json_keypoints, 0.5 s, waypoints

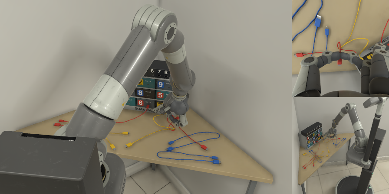R 585 -246 93, 20 9 -98, 68 70 20, 0, tips 0 -11 158, 30 106 172, 0 8 161, -30 103 173. Base. Camera -419 -239 955, 80 10 -59, 12 -99 -1
{"arm": {"points": [561.0, -256.8, 210.5, 577.7, -253.1, 91.3, 591.4, -239.0, 95.4], "thumb": [0.0, -10.9, 158.3], "index": [30.3, 105.6, 171.8], "middle": [0.0, 7.9, 160.8], "ring": [-30.3, 103.2, 172.8]}, "base": [0.0, 0.0, 0.000]}

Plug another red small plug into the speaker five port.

{"arm": {"points": [642.4, -207.3, 224.3, 656.1, -218.8, 105.2, 659.5, -198.9, 105.3], "thumb": [0.0, 12.1, 141.2], "index": [30.3, 108.8, 170.0], "middle": [0.0, -26.1, 131.5], "ring": [-30.3, 99.4, 174.8]}, "base": [0.2, 0.0, 0.000]}
